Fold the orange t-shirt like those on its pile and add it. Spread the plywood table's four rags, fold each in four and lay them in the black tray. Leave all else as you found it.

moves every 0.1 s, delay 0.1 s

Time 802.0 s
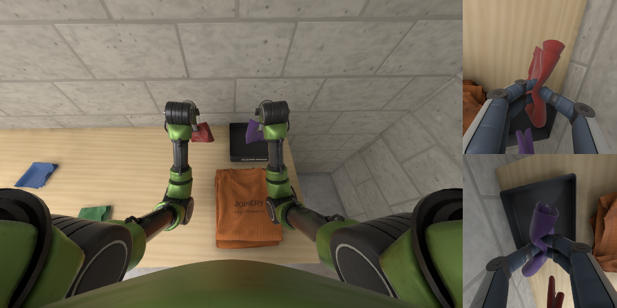C558 R536637375500597526495526404000t500495641i512507644m488507644e547647282 L458637375500597526493474596000t500508642i512491645m488491645e450648282 E500558

hold
hold
hold
hold
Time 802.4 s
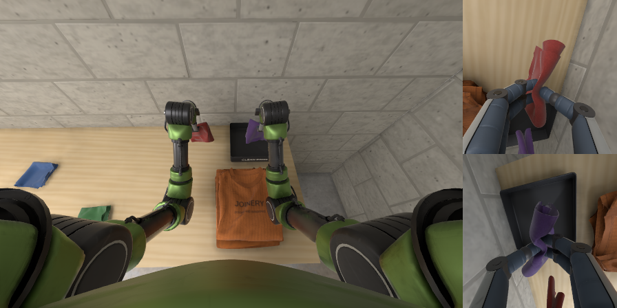C558 R537637375500597526495526404000t500495641i512507644m488507644e549647283 L459637375500597526492474596000t500508642i512491645m488491645e451648282 E500558

hold
hold
hold
hold
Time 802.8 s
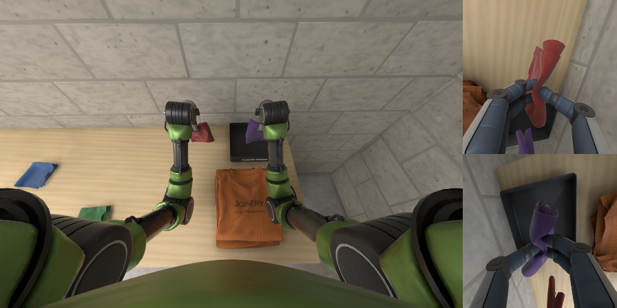C558 R537637375500597526495526404000t500495641i512507644m488507644e548647282 L459637375500597526493474596000t500508642i512491645m488491645e451648282 E500558

hold
hold
hold
hold
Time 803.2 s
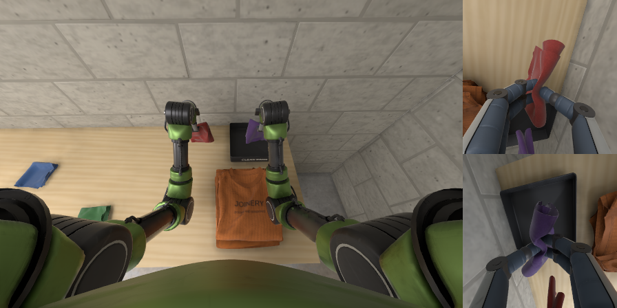C558 R537637375500597526495526404000t500495641i512507644m488507644e548647282 L459637375500597526493474596000t500508642i512491645m488491645e451648282 E500558

hold
hold
hold
hold
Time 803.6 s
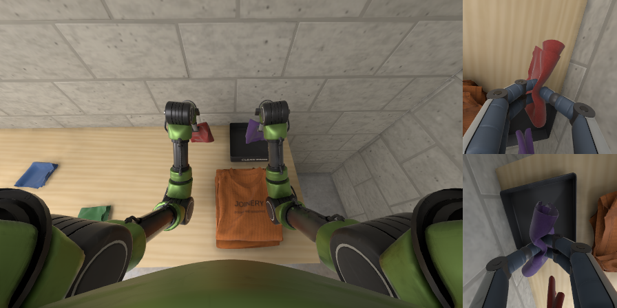C558 R537637375500597526495526404000t500495641i512507644m488507644e548647282 L459637375500597526493474596000t500508642i512491645m488491645e451648282 E500558

hold
hold
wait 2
R505499498500501500500 L507499498
R510499497500502501500 L515498498
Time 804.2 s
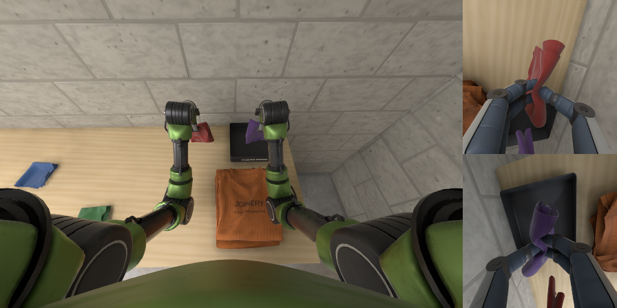C558 R537637375500597526495526404000t500495641i512507644m488507644e548647282 L459637375500597526492474596000t500508642i512491645m488491645e451648282 E500558

R519499495500504501500 L526497497
R525499494500505502500 L535496497499501500500
R529499494500506502500 L541496496
R530499494500507502500 L544496496498501501500
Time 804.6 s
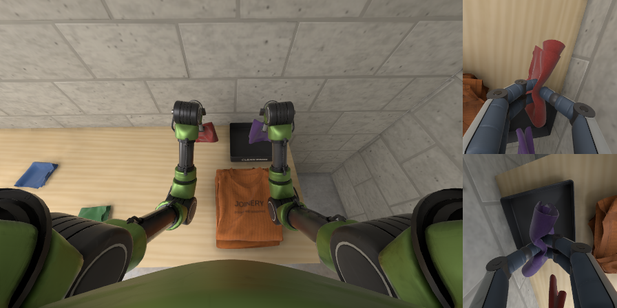C558 R543637374500597526491526404000t500495641i512507644m488507644e550648282 L467636374500597526493474596000t500508642i512491645m488491645e454647283 E500558

R530499493500507502500 L545497496
R530498493500507501500 L545497496
R530498493500507501500 L544498495499501500500
R530498493500507501500 L544498495
